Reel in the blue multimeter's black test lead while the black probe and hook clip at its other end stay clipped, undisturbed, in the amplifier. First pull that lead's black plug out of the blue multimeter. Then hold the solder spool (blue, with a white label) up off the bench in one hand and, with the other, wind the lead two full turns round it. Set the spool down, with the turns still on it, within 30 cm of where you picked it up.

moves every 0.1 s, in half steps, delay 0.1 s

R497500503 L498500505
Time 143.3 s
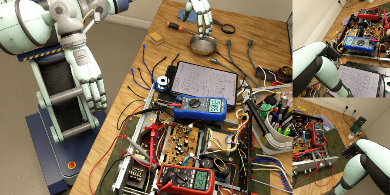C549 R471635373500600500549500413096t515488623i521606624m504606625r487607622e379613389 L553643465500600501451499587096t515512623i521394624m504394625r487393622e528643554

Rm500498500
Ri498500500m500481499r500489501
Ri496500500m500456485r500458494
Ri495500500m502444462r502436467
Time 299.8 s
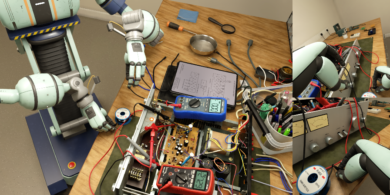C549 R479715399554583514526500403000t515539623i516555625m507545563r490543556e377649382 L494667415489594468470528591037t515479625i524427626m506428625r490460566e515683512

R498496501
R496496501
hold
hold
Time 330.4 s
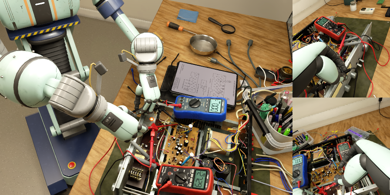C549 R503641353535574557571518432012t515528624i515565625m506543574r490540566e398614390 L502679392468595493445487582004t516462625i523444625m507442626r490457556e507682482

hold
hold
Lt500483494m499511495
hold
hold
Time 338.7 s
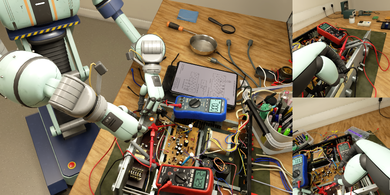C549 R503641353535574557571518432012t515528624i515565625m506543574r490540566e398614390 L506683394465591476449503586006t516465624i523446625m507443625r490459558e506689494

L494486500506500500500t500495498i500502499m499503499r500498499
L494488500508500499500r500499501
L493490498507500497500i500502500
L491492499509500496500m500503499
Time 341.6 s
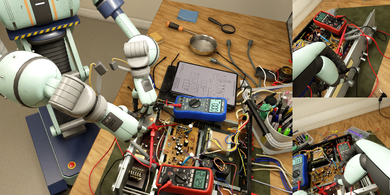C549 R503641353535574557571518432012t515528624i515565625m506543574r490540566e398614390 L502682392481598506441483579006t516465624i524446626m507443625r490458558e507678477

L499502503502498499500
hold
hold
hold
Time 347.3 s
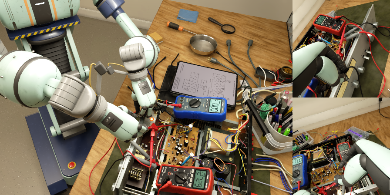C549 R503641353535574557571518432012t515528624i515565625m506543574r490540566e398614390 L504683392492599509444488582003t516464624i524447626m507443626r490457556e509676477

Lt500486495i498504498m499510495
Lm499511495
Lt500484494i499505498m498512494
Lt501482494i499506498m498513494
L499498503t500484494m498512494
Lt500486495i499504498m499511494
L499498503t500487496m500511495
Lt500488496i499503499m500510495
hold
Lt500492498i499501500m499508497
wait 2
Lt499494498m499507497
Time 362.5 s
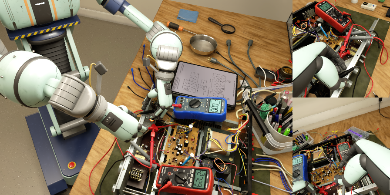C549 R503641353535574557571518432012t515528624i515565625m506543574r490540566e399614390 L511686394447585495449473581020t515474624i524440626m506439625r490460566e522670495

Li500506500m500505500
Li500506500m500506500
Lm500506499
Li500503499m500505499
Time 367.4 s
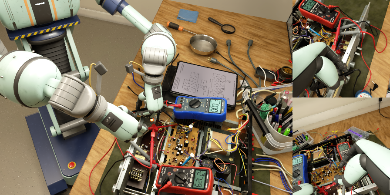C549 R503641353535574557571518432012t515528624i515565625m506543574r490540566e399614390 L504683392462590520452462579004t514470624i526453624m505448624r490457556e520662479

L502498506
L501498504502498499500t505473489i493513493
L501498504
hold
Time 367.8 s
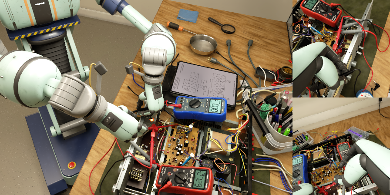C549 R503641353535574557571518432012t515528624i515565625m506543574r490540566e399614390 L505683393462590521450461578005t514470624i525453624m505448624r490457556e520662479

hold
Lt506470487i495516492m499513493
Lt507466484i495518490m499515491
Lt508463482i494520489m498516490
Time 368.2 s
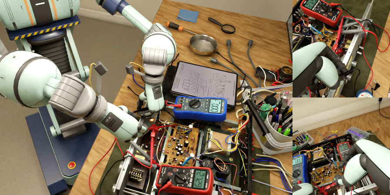C549 R503641353535574557571518432012t515528624i515565625m506543574r490540566e399614390 L505683393462590521451461578004t514469623i523451625m508448624r490457556e520662479

Lt506469487i495517491m496512493
Lt506472489i496516492m497511494
Lt507467485i495518490m497515492
Lt506473489i496515492m498511494
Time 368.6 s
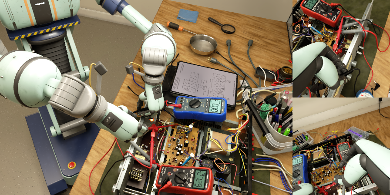C549 R503641353535574557571518432012t515528624i515565625m506543574r490540566e399614390 L505683393462590521451461578004t514469623i523451625m505448624r490457556e520662479

L498498501497498499500t507470487i496516491m500514491
L498498501495498498500t507471488i496516492m498512493
L500500500494498496500t506474490i497515493m497510494
L500500500494496496500t507470487i496516492m498513493
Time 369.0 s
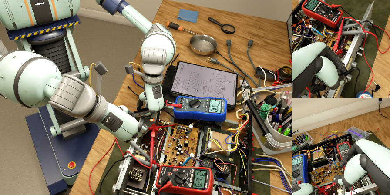C549 R503641353535574557571518432012t515528624i515565625m506543574r490540566e399614390 L505683392463591519450464578005t515469623i523451625m508449624r490457556e520662480

L500500500495496498500t506471488m497512493
L500500500495498498500t506472489
L499498503497498497500t506474489
L497498503t505474490i495515492
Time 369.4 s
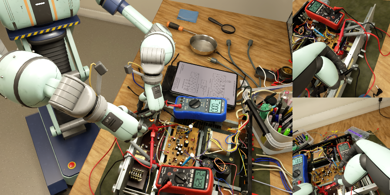C549 R503641353535574557571518432012t515528624i515565625m506543574r490540566e399614390 L506684391465592514447468578004t515469623i524451625m505449624r490457556e520663481

hold
hold
Lt506471488i496517491m500513492
Lt507467485i496519490m499515491
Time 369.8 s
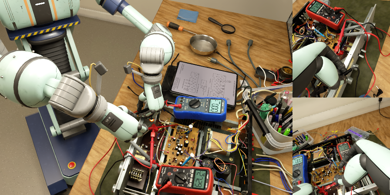C549 R503641353535574557571518432012t515528624i515565625m506543574r490540566e399614390 L505684391465593514447468578004t515469623i522450625m505449624r490457556e520663481

Lt507464482i495521489m500517489
hold
Lt506467485i495520490m499515491
Lt505475490i495516492m499512493r500499499
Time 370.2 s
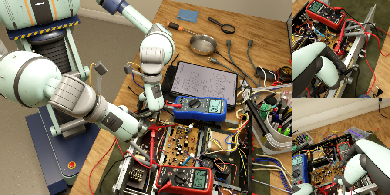C549 R503641353535574557571518432012t515528624i515565625m506543574r490540566e399614390 L505684392465593514447468578004t515468623i523451625m505449624r490457556e520663481

Lt505476491
hold
L497498503497500499500m498511494
L496496506497500497500t504474490r500500501
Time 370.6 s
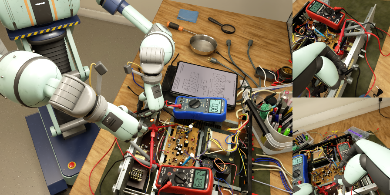C549 R503641353535574557571518432012t515528624i515565625m506543574r490540566e399614390 L505684392465593514447469578004t516469623i525452625m509449624r490456555e520663482

L494496507494502496500
L493496509493502494500
L493496509493502494500
L495496509493504494500
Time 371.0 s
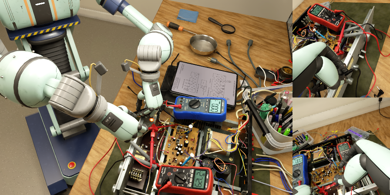C549 R503641353535574557571518432012t515528624i515565625m506543574r490540566e399614390 L505684393469594510447473580004t516469623i525452625m509448624r490456556e521664483

L497498503494504496500
L498498501497504497500t506474490m496512493
L499498498497504499500
L499500496497504499500
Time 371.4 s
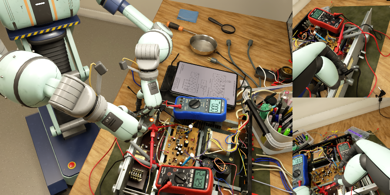C549 R503641353535574557571518432012t515528624i515565625m506543574r490540566e399614390 L505684393472596508449478583004t516469623i525452625m507448624r490456556e521664485

L499500496497504499500
L499498498
L499498498499502498500
L499498498499504498500
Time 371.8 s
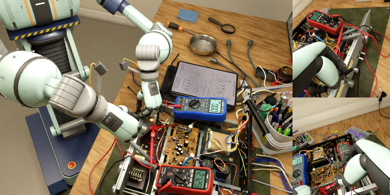C549 R503641353535574557571518432012t515528624i515565625m506543574r490540566e399614390 L505684391472596507450479584004t516469623i525452625m506449624r490456556e521665485

L498498501
hold
hold
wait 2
L499498503501500502500
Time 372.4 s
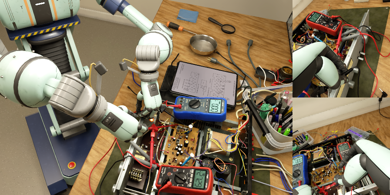C549 R503641353535574557571518432012t515528624i515565625m506543574r490540566e399614390 L505684391473596508452480585004t516469623i525452625m506449624r490456556e521664485

hold
L500498504501500502500
L501498504503502503500
L501498504503502503500
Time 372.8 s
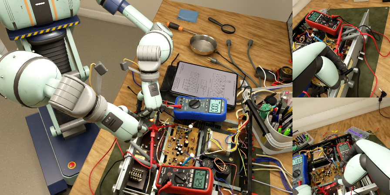C549 R503641353535574557571518432012t515528624i515565625m506543574r490540566e399614390 L505684391472595509452478585004t516469623i525452625m506449624r490456556e521664485

L500498504501502504500
L500498504501502504500
hold
hold
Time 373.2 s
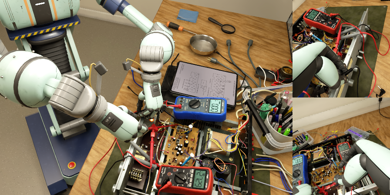C549 R503641353535574557571518432012t515528624i515565625m506543574r490540566e399614390 L505684392469595511454475585004t516469623i525452625m506449624r490456556e521664484

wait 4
L499498503
L501498502503500501500
hold
L501498502500502500500
hold
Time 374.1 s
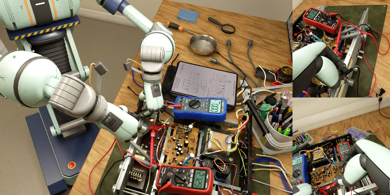C549 R503641353535574557571518432012t515528624i515565625m506543574r490540566e399614390 L506684391469594512454474585004t516469623i525452625m506449624r490456556e521664484

L501498504
L501498504t504473489i493518490m499512492
Lt504475490i493517491m499512493
Lm499511493
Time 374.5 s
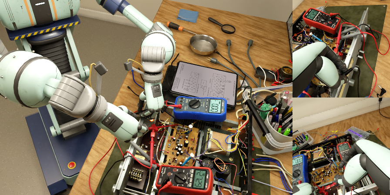C549 R503641353535574557571518432012t515528624i515565625m506543574r490540566e399614390 L506684391469594512455474586004t516469623i525451625m506449624r490456556e521664484

Li495516492
hold
hold
Lt504473489i495517491
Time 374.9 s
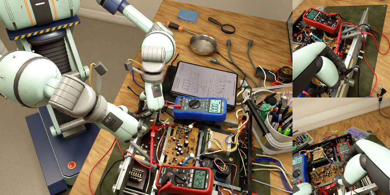C549 R503641353535574557571518432012t515528624i515565625m506543574r490540566e399614390 L506684391469594512455475586004t516469623i523450625m507449624r490456556e521664484

Lt505469487i495519490m497514492
Lt505466484i494521488m497515490
Lt505464483i493522488m497516490
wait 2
L503500503
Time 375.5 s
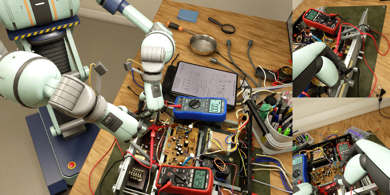C549 R503641353535574557571518432012t515528624i515565625m506543574r490540566e399614390 L506684391469594512455475586004t516468623i524451625m506449624r490456556e521664484

hold
L503500503
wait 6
L503500503t505466484i494520489m498515491
Lt505468485i494519489m498514491
hold
Lt504469486i495518490m498513492
Lt504470487
Li495518491m498512493
L503500503
hold
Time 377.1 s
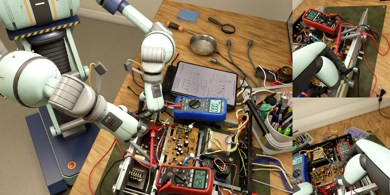C549 R503641353535574557571518432012t515528624i515565625m506543574r490540566e399614390 L506684391469594512455475586004t516469623i523451625m505449624r490456556e521664483

hold
L503500503502500499500t504473489i496516491
L503500501t504474490i496516492m500511494
Lt503476491i496515493m500510494
Li497514493
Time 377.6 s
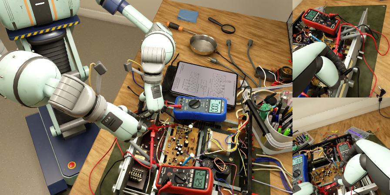C549 R503641353535574557571518432012t515528624i515565625m506543574r490540566e399614390 L506684390469594513456474586004t516470624i523451625m505450624r490456556e521663483

Lt503476491
Lt503477492m500509495
Li499514494m500508495
hold
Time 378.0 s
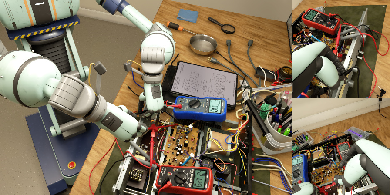C549 R503641353535574557571518432012t515528624i515565625m506543574r490540566e399614390 L506684390469594513456474586005t515470624i520451625m507450624r490456556e521663483

hold
hold
Lt502478492i496512494m498507496
Lt502480493i496511494
Lt502481494i497511495m498506497
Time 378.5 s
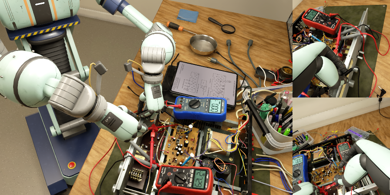C549 R503641353535574557571518432012t515528624i515565625m506543574r490540566e399614390 L506684390469594513455474586005t516470624i523451625m507450624r490456556e521663483

Lt502482494i500511495
Lt502483495m500505497
Li499510496
hold
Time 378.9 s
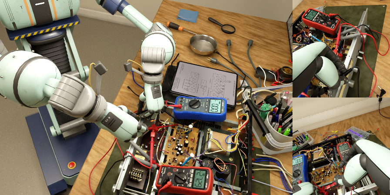C549 R503641353535574557571518432012t515528624i515565625m506543574r490540566e399614390 L506684390469594513455474586005t515470624i523451625m506449624r490456556e521663483

hold
Lt501485496i498508496m499504498
L501500502t501486496
Lt501487496i498507497m499503498
Lt501487497i498506498
L501498502t501488497m500503499
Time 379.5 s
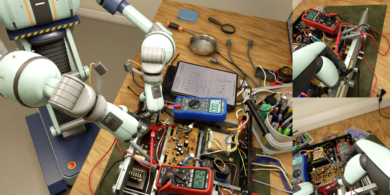C549 R503641353535574557571518432012t515528624i515565625m506543574r490540566e399614390 L506684390469594513455474586005t516471624i524451625m506449624r490456556e521663483

Li498506497e497492488
Lm500503499
Lt501488497
hold
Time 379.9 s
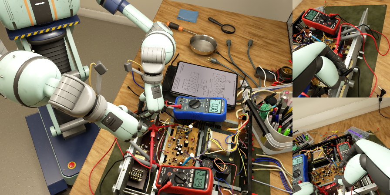C549 R503641353535574557571518432012t515528624i515565625m506543574r490540566e398614390 L506684390469594513455474586006t516471624i524451625m506449624r490456556e522662483

hold
Lt501490497i498505498m499502498
L500500500t501491498m499501499
Li498504498
Lt501492498i499504499m500501500
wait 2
Lt500492498
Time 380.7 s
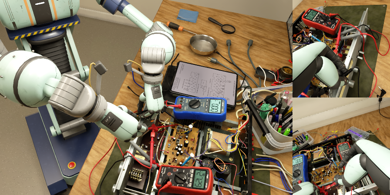C549 R503641353535574557571518432012t515528624i515565625m506543574r490540566e398614390 L506684390469594513455474586007t515472624i523451625m506449624r490456556e521662483

hold
Li499503498
Lm500500499
Li499502499
L501498502t500493499r500501500
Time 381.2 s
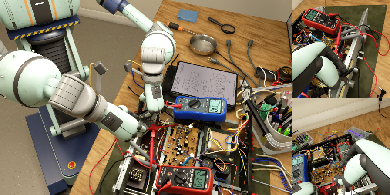C549 R503641353535574557571518432012t515528624i515565625m506543574r490540566e398614390 L506684390469594513455474586007t515472624i523451625m506449624r490457556e521662483

Lt500494499m500500501r500501501
hold
Lt500495499
Lm500500499r500500501
Li500502499
Lr500501501
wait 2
Lt500497499i500501499
Lt500501500i499500500r500499500
Li500499500m500499500
hold
Lt500501500i500499500m500498500
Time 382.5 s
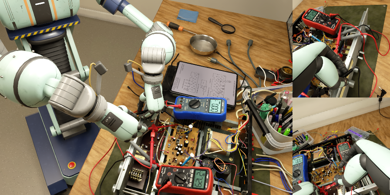C549 R503641353535574557571518432012t515528624i515565625m506543574r490540566e398614390 L506684390469594513455474586011t516474624i524450625m506447624r490457558e521662483

Li500498500m500498500
Lt500505499i500494500m500494500
Lt500508499i500487500m500487501r500502504
Lt500506500i500484501m500487502r500501505
Lt500501501r500501505
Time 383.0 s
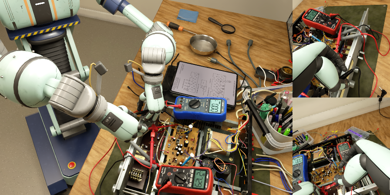C549 R503641353535574557571518432012t515528624i515565625m506543574r490540566e398614390 L506684390469594513455474586025t515480624i524442625m506439624r490458560e521662483

Lt500498501m500496501r500501504
Lt500496500r500501503
Lt500496500i500499500
Lm500499500r500500502
Lt500497500r500500501
